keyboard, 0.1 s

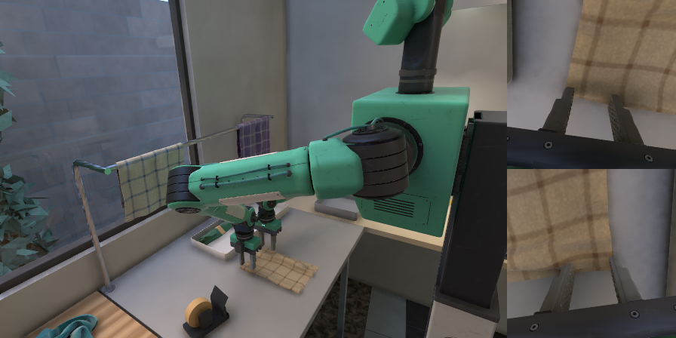R 22 698 991, 0 100 -1, -82 1 58, 42. L -59 698 879, 2 100 1, 82 -1 -58, 42. Base. Camera 730, -2 34 94, 100 5 0

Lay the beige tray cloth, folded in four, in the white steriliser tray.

R> f2 s1 L> d1 f2 w1
